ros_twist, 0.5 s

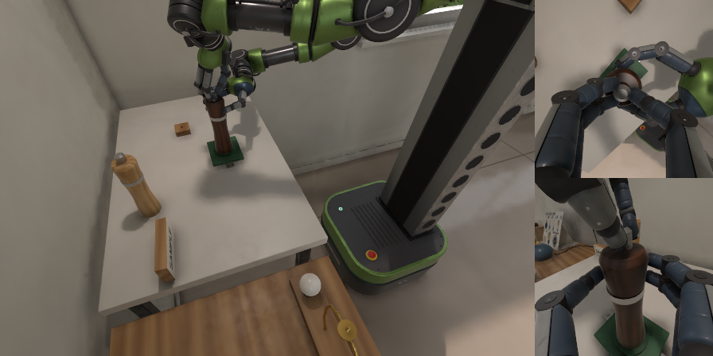R 659 -163 165, 76 65 -8, 65 -76 0, 46, tips 0 -31 145, 12 33 147, -12 31 146. L 662 -159 211, 15 -19 -97, -80 -60 -1, 8, tips 0 13 143, 12 -13 145, -12 -12 145. Base. Camera 724 511 564, -20 -66 -73, -95 32 -3

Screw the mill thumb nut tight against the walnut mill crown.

right_twist: {linear: {x: 0.000, y: -0.001, z: 0.001}, angular: {x: 0.00, y: 0.00, z: 0.01}}
right_gripper: {position: 0.031}
right_thumb: {thumb_x: 0.000, thumb_y: 0.000, thumb_z: 0.000}
right_index: {index_x: 0.000, index_y: 0.000, index_z: 0.000}
right_middle: {middle_x: 0.000, middle_y: 0.000, middle_z: 0.000}
left_twist: {linear: {x: 0.000, y: 0.001, z: 0.001}, angular: {x: 0.01, y: 0.01, z: -0.05}}
left_gripper: {position: 0.000}
left_thumb: {thumb_x: 0.000, thumb_y: 0.015, thumb_z: 0.011}
left_index: {index_x: 0.000, index_y: -0.012, index_z: 0.008}
left_middle: {middle_x: 0.000, middle_y: -0.012, middle_z: 0.006}
cmd_vel: {linear: {x: 0.000, y: 0.000}, angular: {z: 0.000}}
